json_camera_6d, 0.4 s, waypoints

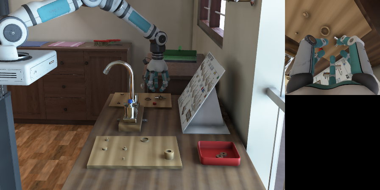R 74 -38 1702, -1 95 30, 96 9 -25, 49, tips 0 -32 146, 31 -10 147, 19 26 146, -19 26 146, -31 -10 146. Base. Camera 1352, 0 -95 -30
{"arm": {"position": [0.074, -0.038, 1.702], "rotation": [0.262, -0.285, 0.922, 0.965, 0.087, -0.248], "gripper": 0.049, "thumb": [0.000, -0.032, 0.146], "index": [0.031, -0.010, 0.147], "middle": [0.019, 0.026, 0.146], "ring": [-0.019, 0.026, 0.146], "little": [-0.031, -0.010, 0.146]}, "base": [0.000, 0.000, 0.000]}

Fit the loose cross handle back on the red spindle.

{"arm": {"position": [0.094, -0.029, 1.737], "rotation": [0.251, -0.291, 0.923, 0.968, 0.079, -0.238], "gripper": 0.049, "thumb": [0.000, -0.032, 0.146], "index": [0.031, -0.010, 0.146], "middle": [0.019, 0.026, 0.146], "ring": [-0.019, 0.027, 0.146], "little": [-0.031, -0.010, 0.146]}, "base": [0.000, 0.000, 0.000]}
